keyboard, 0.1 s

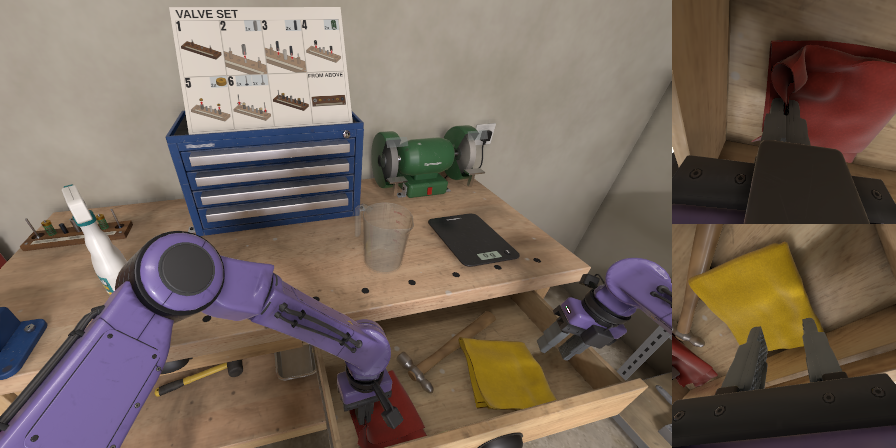R 463 591 390, -24 97 5, 95 25 -19, 38. L 55 689 303, 2 100 -8, 96 0 29, 3. Base. Head 10 35. Camera 1437, 0 57 82, 100 0 0

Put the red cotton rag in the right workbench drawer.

L> z34
